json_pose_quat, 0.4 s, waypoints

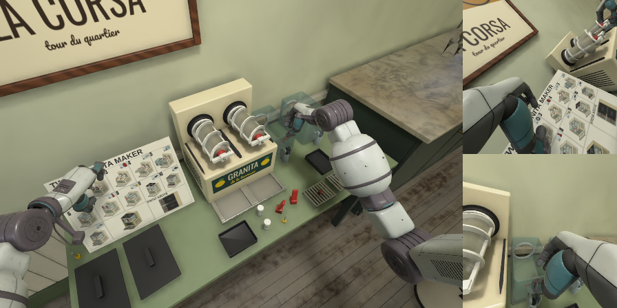R 686 -349 216, 27 20 -94, 83 -54 13, 30, tips 21 33 153, 29 83 154, 6 83 154. L 729 371 281, 45 -9 -89, -68 61 -41, 28, tips 24 -24 133, 25 -92 135, 8 -54 92. Base. Camera 190 196 869, 58 -31 -75, -50 -87 -2
{"right": {"position": [0.686, -0.349, 0.216], "rotation": [0.020, -0.861, -0.479, -0.171], "gripper": 0.030, "thumb": [0.021, 0.033, 0.153], "index": [0.029, 0.083, 0.154], "middle": [0.006, 0.083, 0.154]}, "left": {"position": [0.729, 0.371, 0.281], "rotation": [0.188, -0.421, 0.876, -0.141], "gripper": 0.028, "thumb": [0.024, -0.024, 0.133], "index": [0.025, -0.092, 0.135], "middle": [0.008, -0.054, 0.092]}, "base": [0.000, 0.000, 0.000]}

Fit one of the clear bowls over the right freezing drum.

{"right": {"position": [0.740, -0.385, 0.205], "rotation": [0.031, -0.950, -0.298, -0.083], "thumb": [0.022, 0.033, 0.153], "middle": [0.006, 0.084, 0.155]}, "left": {"gripper": 0.029, "index": [0.025, -0.092, 0.134]}}
